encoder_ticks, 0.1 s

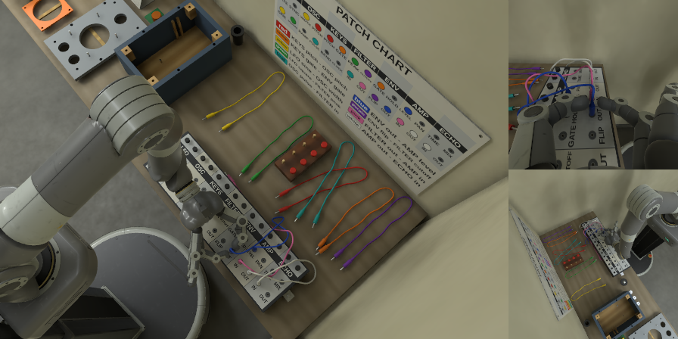R joints 15 57 11 127 118 -93 123, 372 -272 87, -17 -91 -37, -98 19 -2, 13, tips 0 -19 158, 30 122 159, 0 17 160, -30 122 159. Torso joints 878. Base. Camera 311 -425 1184, 23 22 -95, 66 -75 -2
2220,2701,2179,3495,3394,993,3449,13,0,-19,158,30,122,159,0,17,160,-30,122,159,878,0,0,2048

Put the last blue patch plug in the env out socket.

2219,2701,2178,3494,3394,993,3449,5,0,-14,158,30,125,156,0,12,160,-30,124,157,878,0,0,2048
